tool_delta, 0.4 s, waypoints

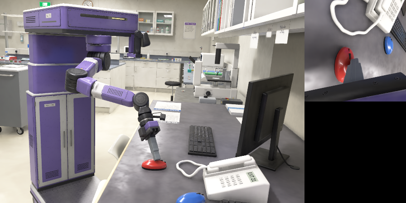R 41 477 1097, 30 76 -57, 36 -65 -67, 0. Camera 1376, 1 21 98, 100 -5 0

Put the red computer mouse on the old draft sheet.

R502487494501500500500
